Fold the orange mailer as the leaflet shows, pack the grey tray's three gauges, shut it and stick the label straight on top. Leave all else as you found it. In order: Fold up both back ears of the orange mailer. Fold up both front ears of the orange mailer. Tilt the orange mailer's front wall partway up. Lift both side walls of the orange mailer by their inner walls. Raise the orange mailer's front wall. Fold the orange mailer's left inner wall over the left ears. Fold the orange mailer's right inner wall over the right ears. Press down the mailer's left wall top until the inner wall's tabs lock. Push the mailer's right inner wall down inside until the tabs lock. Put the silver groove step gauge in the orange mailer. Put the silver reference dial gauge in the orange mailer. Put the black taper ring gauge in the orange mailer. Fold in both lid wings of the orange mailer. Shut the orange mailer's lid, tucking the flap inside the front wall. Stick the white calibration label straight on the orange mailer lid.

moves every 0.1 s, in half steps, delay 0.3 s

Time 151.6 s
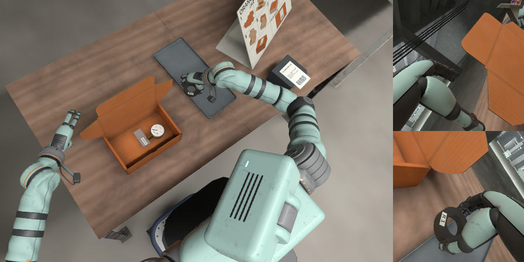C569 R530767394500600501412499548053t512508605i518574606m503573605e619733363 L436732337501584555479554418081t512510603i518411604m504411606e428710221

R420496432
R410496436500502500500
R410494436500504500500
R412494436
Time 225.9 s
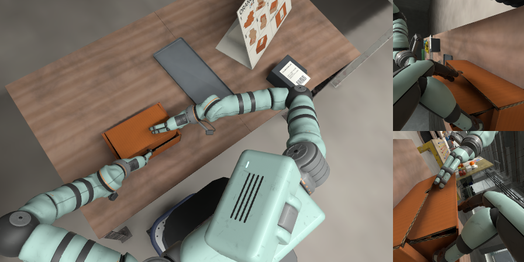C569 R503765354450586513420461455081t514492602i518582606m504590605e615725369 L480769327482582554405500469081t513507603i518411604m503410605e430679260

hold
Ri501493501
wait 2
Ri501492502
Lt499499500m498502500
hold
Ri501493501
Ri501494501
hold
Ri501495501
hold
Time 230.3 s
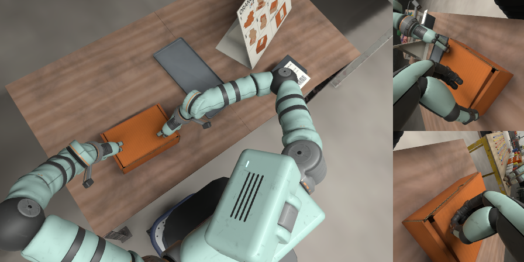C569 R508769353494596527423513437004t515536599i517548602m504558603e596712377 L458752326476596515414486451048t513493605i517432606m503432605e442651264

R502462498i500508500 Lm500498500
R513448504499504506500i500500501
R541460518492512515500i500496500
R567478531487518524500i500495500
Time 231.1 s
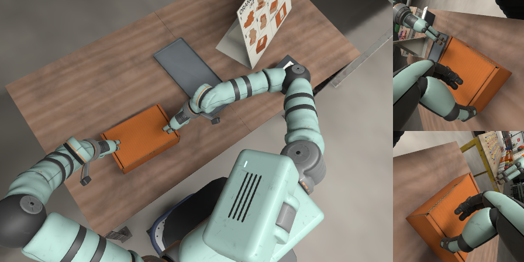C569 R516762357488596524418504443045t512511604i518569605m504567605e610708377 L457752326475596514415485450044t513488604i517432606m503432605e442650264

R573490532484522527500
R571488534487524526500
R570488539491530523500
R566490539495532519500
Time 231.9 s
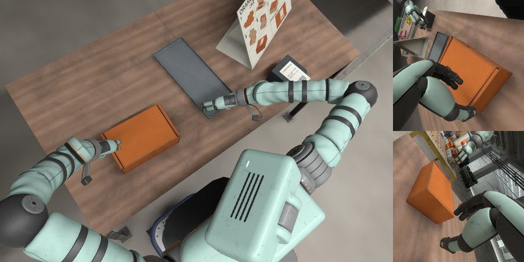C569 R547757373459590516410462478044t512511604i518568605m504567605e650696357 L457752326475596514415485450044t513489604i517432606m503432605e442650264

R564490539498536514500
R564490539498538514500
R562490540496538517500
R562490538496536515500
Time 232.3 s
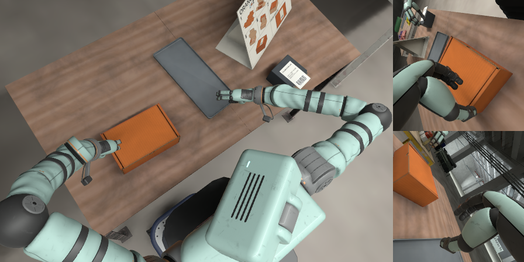C569 R560755381453585525413451503044t512511604i518568605m504567605e662703342 L457752326475596514415485450044t513489604i517432606m503432605e442650264

R562490538496536515500
R562490538498536514500
R560488536498536514500
R560488536496536515500
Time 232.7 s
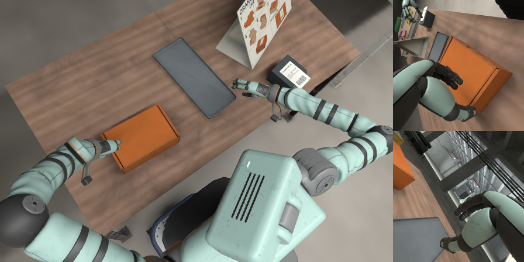C569 R574753391452581535423442528044t512511604i518568605m504567605e668709328 L458752326475596514415485450044t513489604i517432606m503432605e442650264

R560488536496536515500
R549490532498530512500
R527494516501516506500
hold
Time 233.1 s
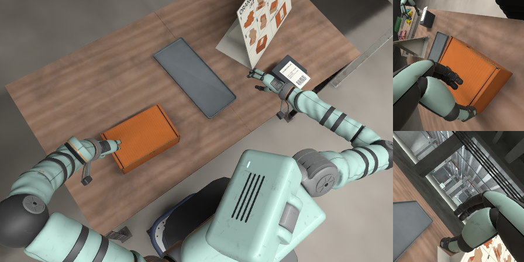C569 R587751400454577545440436548044t512511604i518568605m504567605e670714318 L458752326475596514415485450044t513489604i517432606m503432605e442650264

hold
R497496496500500500500
hold
hold
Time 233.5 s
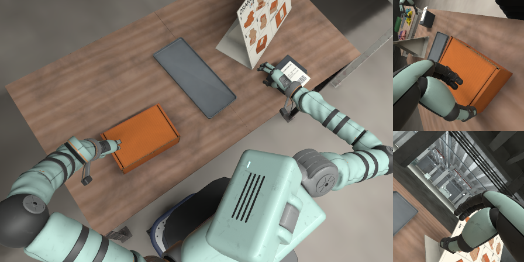C569 R594750404457574551451433556044t512511604i518568605m504567605e670715315 L458752326475596514415485450044t513489604i517432606m503432605e442650265

R497496496 L500498498
L498498498
hold
hold
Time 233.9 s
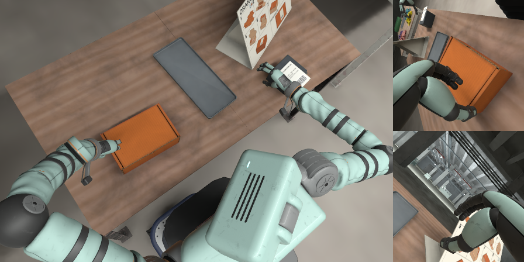C569 R594750404457574551451433556044t512511604i518568605m504567605e670715316 L457752326475596514415485450044t513489604i517432606m503432605e442650265

hold
B499494493
B496481480
B493466466
B491454454
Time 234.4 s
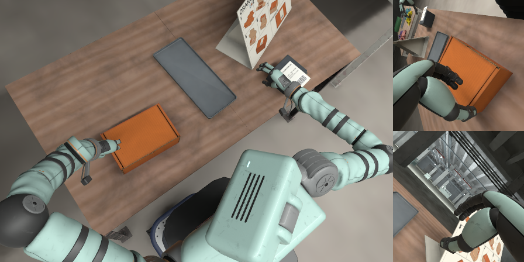C569 R594750404457574551451433556044t512511604i518568605m504567605e670715316 L457752326475596514415485450044t513489604i517432606m503432605e442650265

B489448447
B488446445
B489450449
B492460458
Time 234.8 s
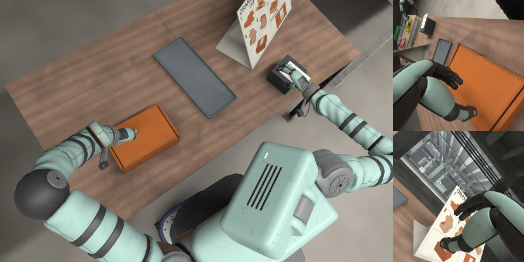C569 R618749405462575555456433561044t512511604i518568605m504567605e687715310 L475752341477596516410486459044t513489604i517432606m503432605e456650281

B495473471
B498488487
hold
hold
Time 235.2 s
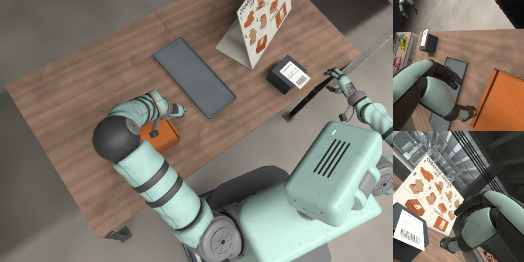C569 R663751403470574560467433567044t512511604i518568605m504567605e714714298 L511751361478596519405484473044t513489604i517432606m503432605e480650304

hold
hold
hold
hold
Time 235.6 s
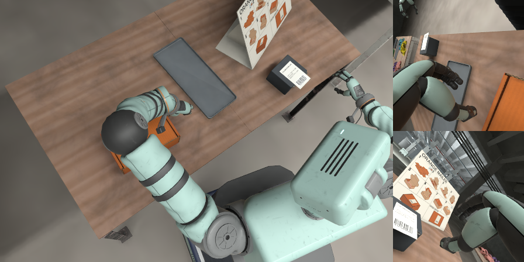C569 R666750402472575560468433567044t512511604i518568605m504567605e718714297 L514752363480596520404485475044t513489604i517432606m503432605e483651307

hold
hold
hold
hold
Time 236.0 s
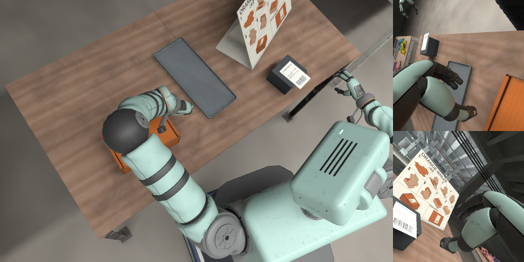C569 R668750402471574560468433567044t512511604i518568605m504567605e717715296 L515752363479596520404485475044t513489604i517432606m503432605e484650308

R502498498e503490506
Re505482509
Re508472515
Re511456523
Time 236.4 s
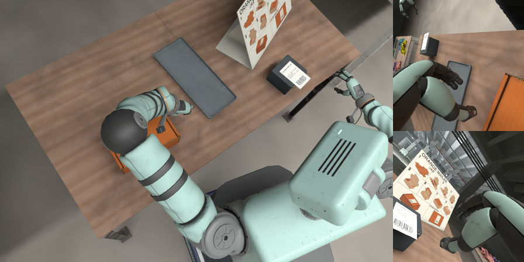C569 R667750402472575560468433567044t512511604i518568605m504567605e717715296 L515752363480596520404485475044t513489604i517432606m503432605e484650308

R498498500t500503500i500497500m500497500e511442537 Lt500498500i500502500m500502500
R495510505501488508500t500505500i500495500m500495500e508440555 Lt500495500i500503500e500498500
R487524508502476514500i500495500 Lt500499500i500502500
R481530507501470518500t500504500i500495500m500495500
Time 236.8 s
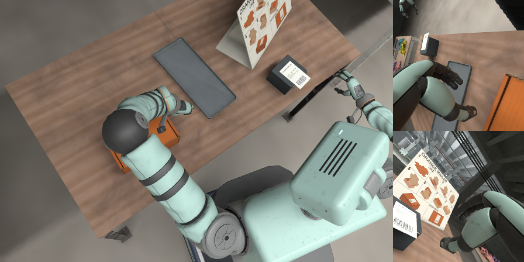C569 R667750402471574560468433567044t512511604i518568605m504567605e719708299 L515752363480596520404485475044t513489604i517432606m503432605e484650308

R483530508501468518500t500504500i500495500m500495500
R485528508501468518500t500504500i500495500m500495500
R483528508501468518500t500504500i500495500m500495500
R481530509501468518500t500504500i500495500m500495500
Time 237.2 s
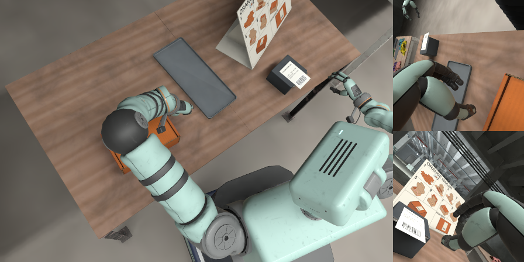C569 R664755404456570556465429561035t513515604i518562605m504562605e719698314 L515752363480596520404485475040t513486604i517434606m503434605e484650308

R481530509500468516500t500504500i500495500m500495500
R481532509500468516500t500504500i500494500m500495500
R481532511500468516500t500504500i500494500m500495500
R481532511501468518500t500504500i500494500m500495500
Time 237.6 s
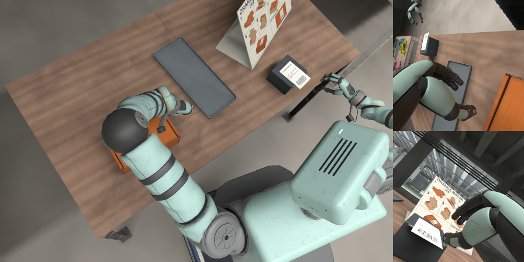C569 R660762406435562543462423552024t513520604i518556605m504556605e715704326 L515752363480596520404485475040t513487604i517434606m503434605e484650308

R479530511503470518500t500505500i500494500m500495500
R476526515504478516500t500505500i500494500m500495500
R473520520506486513500t500505500i500494500m500495500
R469516525510494511500t500505500m500495500
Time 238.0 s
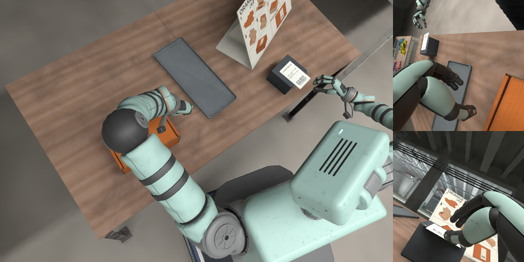C569 R656769408418552525461418542014t513524605i518550606m504550605e707719335 L515752363480596520404485475040t513487604i517434606m503434605e484650308

R469512527512500510500t500505500i500497499m500496500
R480506515
R483500508502500502500t497506498i500495498m500497498 L502498502
R490484503505500503500t497509497i499494498m500496497 L523500523501494496500
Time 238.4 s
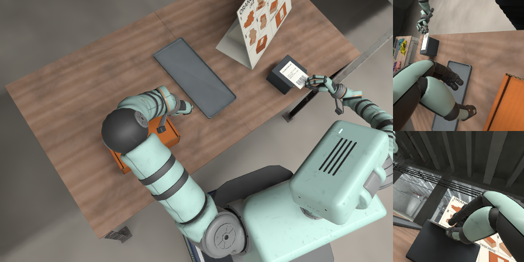C569 R650774413410541517466412533002t513529605i518544606m504544605e693732345 L515752363480596520404485475040t513487604i517434606m503434605e484650307

R496466499507502507500t498510496i499494498 L549502546503488490500
R501448494509502509500t499511496i499494497m500497498 L564502554504486487500
R509434489509500509500t501511496i499492496m500497499 L572500553507486489500
R504428483507502509500t501512496i499491496 L574496550507486489500
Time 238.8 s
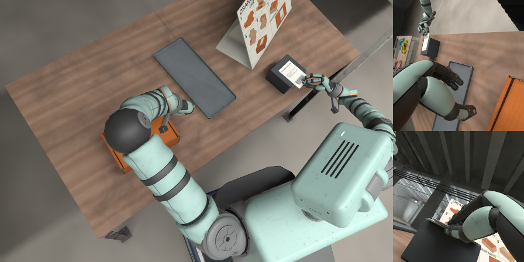C569 R648774414409537518469409529000t516531605i518540605m504544605e689734347 L518752365480596520405486473040t513487604i517434606m503434605e485651309

R489432479507504509500i499490496 L572498551506486487500
R454452476505508507500t502513495i500489495 L570500553506486487500
R419476473501514506500t502514494i500488494 L568500555506484487500
R401488469499518504500 L566500555506484487500
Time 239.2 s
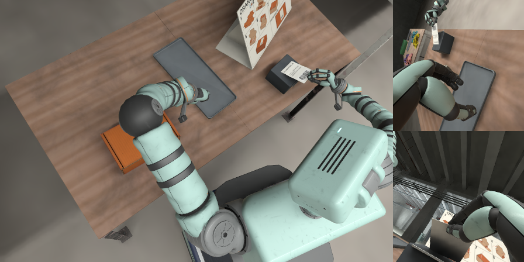C569 R648761414407530521475406524000t514532604i517541605m503542604e697728343 L532753378486597521407495463040t513487604i517434606m503434605e492655318

R397492468497518505500 L564500552506486487500
R397494468497518505500 L543498532
R396494466499518504500 L518498510504496497500
R394494466499518504500
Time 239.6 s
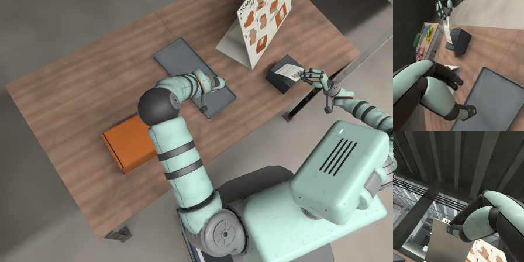C569 R633755408408526531482405525000t514533604i515541605m503541604e702727336 L548753390493597523412504452040t513487604i517434606m503434605e501661326

R392494467499518504500
R395496468497518505500
R395494468497520505500
R395494468498520502500
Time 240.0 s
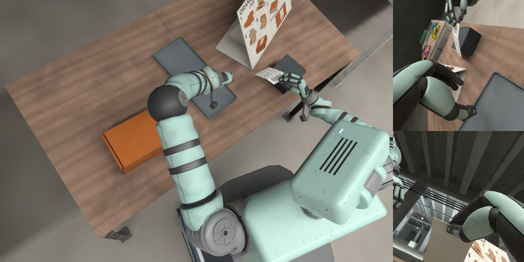C569 R611754403412523543489405529000t514533604i516541605m503542604e697739329 L554754395495597524414508449040t513487604i517434606m503434605e504664329

R399494470498518502500
R434494479498510502500
R475496491t503514495i500487494m500499500
Rt503512496i500489495 L500496498
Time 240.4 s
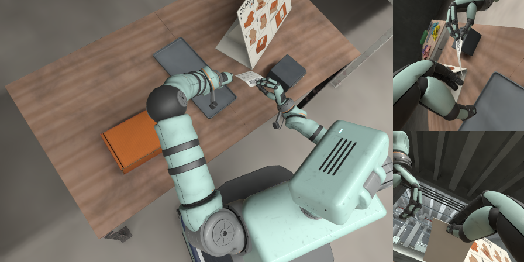C569 R589753397419521555496405532000t514533604i516541605m503542604e680757319 L554754395495597525414508449040t513487604i517434606m503434605e504664329

Rt502509497i500490496m500500501
hold
R499498496
Rm500499499 B500502501
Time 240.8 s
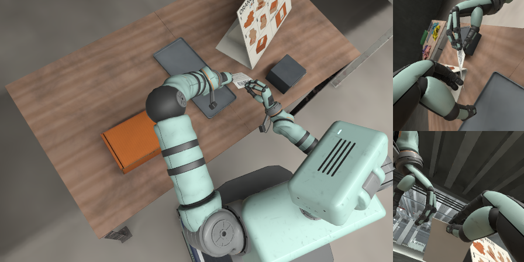C569 R580753394421521558499405533000t515533604i518541605m503542605e670762315 L553754394495597525414509449040t513487604i517434606m503434605e504664329

B499509503
B497520507
B496532512
B495542516
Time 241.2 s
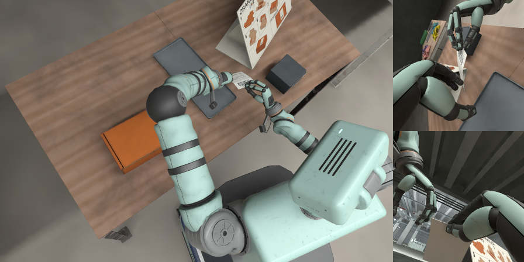C569 R580753394421521558499406533000t515533604i517541605m503543606e670762315 L553754394495597525414508449040t513487604i517434606m503434605e504664329

B493550519
B492556521
B492561523
B491564524
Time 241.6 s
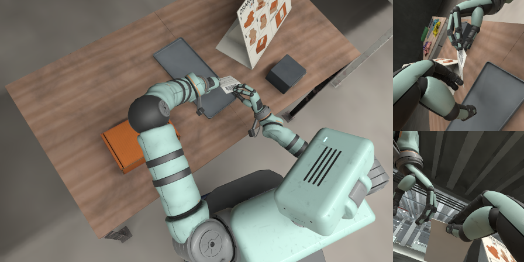C569 R565753388419521555498406533000t515533604i517541605m503543605e657763311 L538754387494597524416508446040t513487604i517434606m503434605e490664319

B491565525
B491563524
B492559523
B492554521
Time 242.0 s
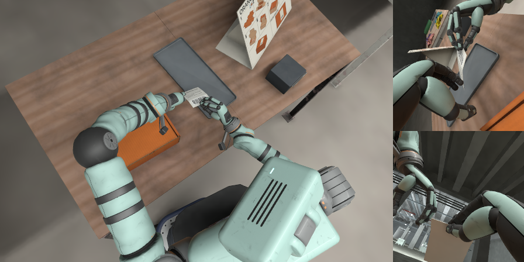C569 R534753372416521549495406532000t515533604i517541605m503543605e632762302 L507754370492597524420508440040t513487604i517434606m503434605e465664299

B494547518
Rt503510497 B495537514
B497527510
B498516506
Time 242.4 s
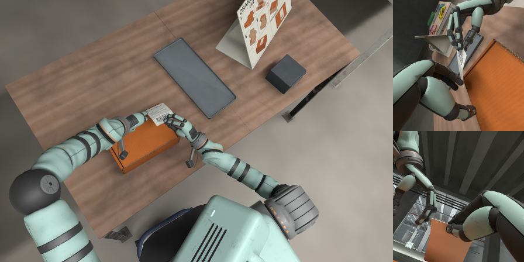C569 R503753354412521543493405532000t515533604i517541605m503543605e606762292 L477754349491597524425509435040t513487604i517434606m503434605e440664277

hold
hold
hold
hold
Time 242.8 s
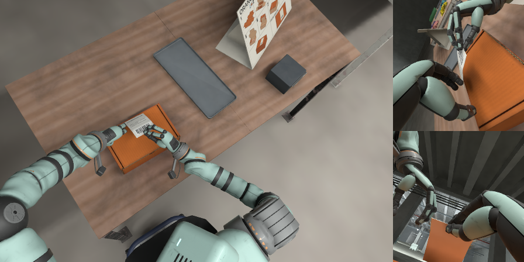C569 R489753345411521541492405531000t516532604i517541605m503543605e595762286 L463753339490597523427509433040t513487604i517434606m503434605e429664266

hold
hold
hold
hold
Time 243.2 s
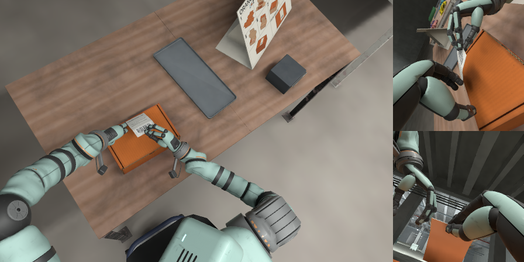C569 R490753346411521540492406532000t516533604i517541605m503543605e595762286 L464754340490597523427508433040t513487604i517434606m503434605e429664266

hold
R512512500503498495500
R520526499505496493500 L502498502
R519530493501496494500 L520508526
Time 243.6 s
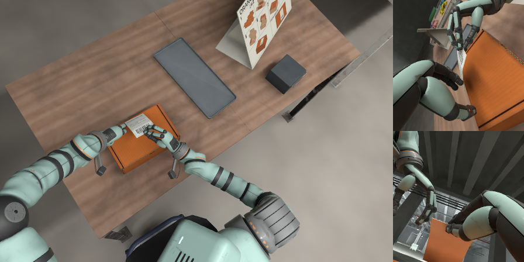C569 R490753345411521540492405532000t516533604i517541605m503543605e595762286 L464754340490597523427509433040t513487604i517434606m503434605e429664266

R512530488495498495500 L539518551
R510532486491498493500 L547522562
R508530487489498491500 L547522562
R506528487484498488500i499489495 L547524558
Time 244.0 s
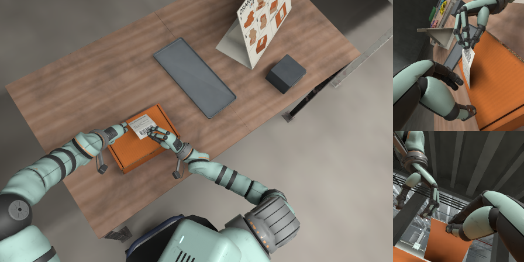C569 R493758345411524539488405530000t516533604i517541605m503543605e599760288 L465755342490597523427508433040t513487604i517434606m503434605e431665268

R505526489484498488500 L541528551
R501514494491500493500 L535536533
R499502496 L527544518
L513540508
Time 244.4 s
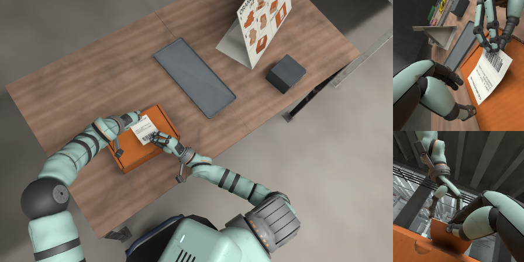C569 R495766342412533535481409538000t516532604i518541605m503543605e601760285 L475760356490597522427508433040t513487604i517434606m503434605e446674277

L504526499
L499512496
hold
hold
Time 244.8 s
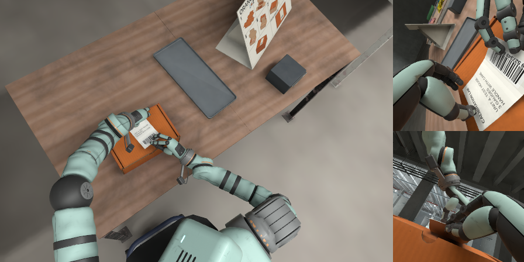C569 R495768342413537534479412542000t517531605i521539604m503543605e601760284 L481769362490597523427508433040t513487604i517434606m503434605e453685280

Rt503512495
hold
Lt502501501
R500498500
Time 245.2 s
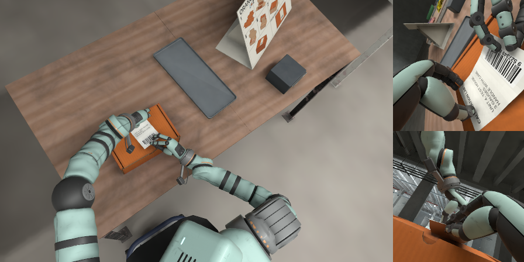C569 R495768342413537534479412542000t516531605i521538604m503543605e601760284 L481770362489597523427508432040t512486604i517434606m503434605e454686280

hold
R500498500 Lt502501501
hold
hold
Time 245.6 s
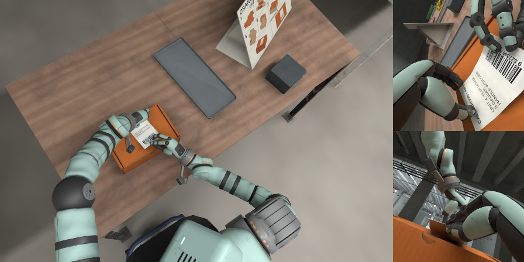C569 R495768342413537534479412542000t517531604i521538604m503543605e601760284 L481770362489597523427508432040t512487604i517434606m503434605e454686281

L500494498t503502500
R498498500498500500500 L500486498
R498498498498502502500 L498486498t501501500
R499496494499504504500 L499490496t499500500
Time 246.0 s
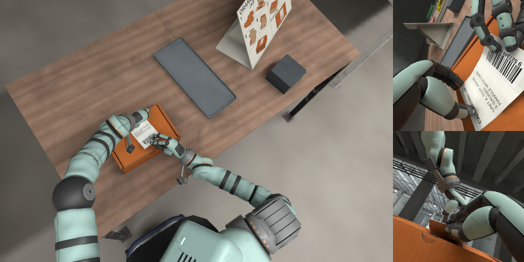C569 R495768342413537534479412542000t517531604i521538604m503543605e601760284 L481770362489597523427508432039t512486605i517434606m503434605e454686281

R499496494497504505500
R497496494497502505500 Lt499499500
R497498496498502502500
R497498496t502513495i495490495
